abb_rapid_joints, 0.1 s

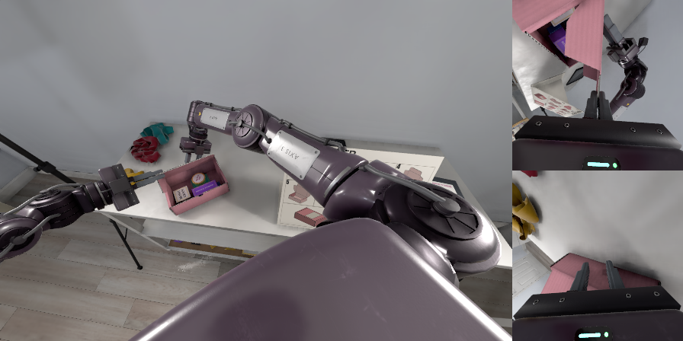R joints 84 -1 -139 21 -34 73 -32, 645 -54 44, -21 52 -83, -4 -85 -52, 30. L joints 80 60 -98 107 -12 27 28, 520 42 203, 19 -93 -31, 78 -5 62, 2. Torso joints 688. Base. Head -33 53. Camera 120 -39 611, 51 -33 -80, -54 -84 0
T_ROB_R: MoveAbsJ [83.8,-0.9,-138.6,20.9,-33.9,72.6,-32.0], vmax, fine, tool0;
T_ROB_R: g_MoveTo 30.2;
T_ROB_L: MoveAbsJ [80.1,60.4,-97.9,106.6,-11.8,27.4,27.6], vmax, fine, tool0;
T_ROB_L: g_MoveTo 2.2;
Set_torso [688.4];
Set_base [0.0,0.0,0.0];
Set_head [-32.7,52.6];

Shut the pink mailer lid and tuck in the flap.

T_ROB_R: MoveAbsJ [83.3,-1.2,-139.0,20.2,-33.2,72.9,-31.5], vmax, fine, tool0;
T_ROB_L: MoveAbsJ [77.6,61.9,-100.2,108.6,-4.4,24.7,16.4], vmax, fine, tool0;
T_ROB_L: g_MoveTo 0.0;
Set_torso [691.4];
Set_base [0.1,0.0,0.0];
Set_head [-32.6,52.6];
